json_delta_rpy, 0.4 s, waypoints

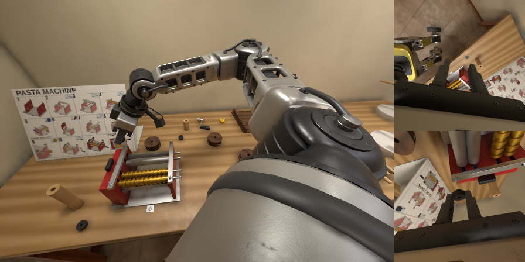R 479 -156 1020, 41 40 -82, -70 71 0, 24. L 359 215 1267, 0 0 -100, 98 -17 0, 37. Base. Head -52 42. Camera 91 -66 1325, 45 -59 -67, -79 -61 0

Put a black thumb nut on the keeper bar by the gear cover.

{"right": {"position": {"x": -0.6, "y": -0.5, "z": -22.3}, "rotation": {"roll": 0.0, "pitch": 0.0, "yaw": -0.1}, "grip": 0.13}, "head": {"pan": 0.1, "tilt": 0.0}}
